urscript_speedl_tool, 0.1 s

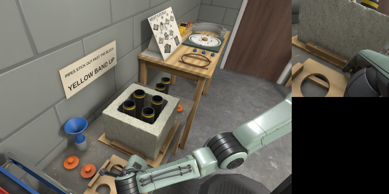R -33 785 430, -20 96 18, 45 -7 89, 80, tips 19 -11 148, 19 123 149, 8 52 89, -13 48 80. Base. Camera 800, 3 62 78, 100 -6 0

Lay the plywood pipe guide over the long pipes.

speedl(in_tool([0.000, 0.000, 0.000, 0.00, 0.00, 0.00]), a=5)
rq_move(105)
set_thumb([0.000, 0.034, 0.001])
set_index([0.000, -0.035, 0.002])
set_middle([0.000, 0.000, 0.000])
set_ring([0.000, 0.000, 0.000])
set_base([0.000, 0.000, 0.00])
